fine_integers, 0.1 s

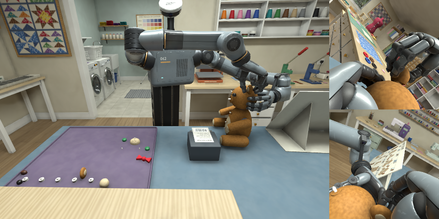R 538 201 264, -12 13 -98, 36 93 7, 25, tips 16 26 123, 26 69 124, 6 67 124, -13 41 60. L 501 227 215, -38 -92 -1, -92 38 2, 96, tips 17 20 119, 28 -93 126, 6 -98 126, -17 -92 121. Base. Camera 1067 -293 469, -88 22 -42, 24 97 -2
53765,20090,26425,-5360,-29465,-1533,2549,1625,2624,12306,2554,6903,12439,560,6744,12406,-1333,4099,5951,50144,22741,21513,9362,-13687,8945,9600,1656,1987,11910,2778,-9314,12577,560,-9824,12614,-1665,-9227,12150,0,0,0

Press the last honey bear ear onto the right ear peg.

53842,20030,26506,-5362,-29469,-1542,2720,1705,2474,12312,2511,6878,12413,560,6857,12442,-1333,3999,6551,50176,22700,21506,9357,-13703,8965,8379,1730,-1560,12629,2692,-6458,12448,460,-8318,12612,-1965,-8927,12250,-6,0,5
